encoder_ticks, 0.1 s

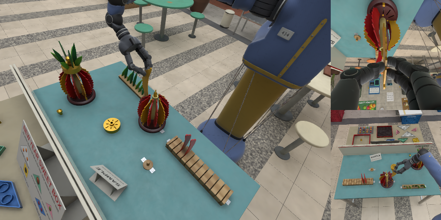R joints 98 68 -103 86 -67 51 -61, 751 -459 323, -3 77 -64, -100 2 7, 0, tips 0 -12 176, 15 9 178, -15 9 178. Torso joints 795. Base. Camera 1217 13 813, -55 -36 -76, -67 74 13
3163,2826,879,3022,1285,2625,1351,0,0,-12,176,15,9,178,-15,9,178,795,0,0,2048

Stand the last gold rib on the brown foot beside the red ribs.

3110,2822,881,3017,1332,2606,1349,0,0,-2,172,15,2,175,-15,2,174,795,0,0,2048
